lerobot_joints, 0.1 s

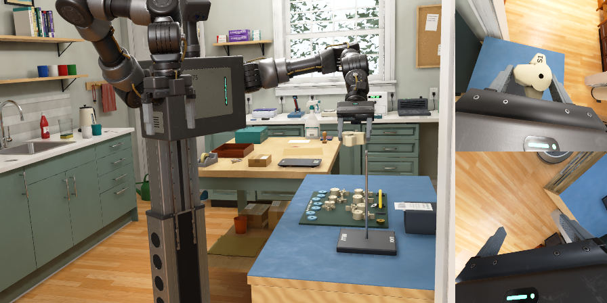R joints -32 139 34 104 -70 36 138, 480 -413 430, 0 0 -100, 0 100 0, 110. L joints 104 46 -107 105 -36 7 -86, 605 168 335, 35 -61 -71, -87 -50 0, 71. Torso joints 915. Base. Camera 1450 -1097 577, -74 65 -18, 67 74 -5
{"right_j1.pos": -31.9, "right_j2.pos": 138.6, "right_j3.pos": 34.0, "right_j4.pos": 104.3, "right_j5.pos": -70.0, "right_j6.pos": 35.8, "right_j7.pos": 138.4, "right_grip.pos": 100, "left_j1.pos": 104.1, "left_j2.pos": 46.4, "left_j3.pos": -107.3, "left_j4.pos": 105.3, "left_j5.pos": -35.6, "left_j6.pos": 6.9, "left_j7.pos": -86.1, "left_grip.pos": 64, "t1.pos": 915.3, "forward.pos": 0.0, "left.pos": 0.0, "turn_left.pos": 0.0}

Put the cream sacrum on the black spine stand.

{"right_j1.pos": -31.8, "right_j2.pos": 138.5, "right_j3.pos": 34.1, "right_j4.pos": 104.5, "right_j5.pos": -70.1, "right_j6.pos": 35.8, "right_j7.pos": 138.5, "right_grip.pos": 100, "left_j1.pos": 103.0, "left_j2.pos": 41.9, "left_j3.pos": -106.6, "left_j4.pos": 100.1, "left_j5.pos": -35.2, "left_j6.pos": 7.5, "left_j7.pos": -86.1, "left_grip.pos": 56, "t1.pos": 915.4, "forward.pos": 0.0, "left.pos": 0.0, "turn_left.pos": 0.0}
